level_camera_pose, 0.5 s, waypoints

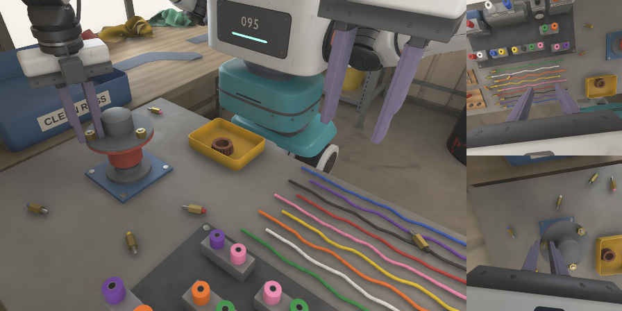R -271 344 500, -1 100 1, 82 0 57, 23. L 157 208 338, 0 100 0, -78 0 63, 56. Base. Camera 1326, 1 62 79, 100 -2 0
R432586375499600501582500557023 L539552334500600500422500563056 B500500500

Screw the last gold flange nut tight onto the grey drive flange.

R433586374500600500517500599023 L539552335
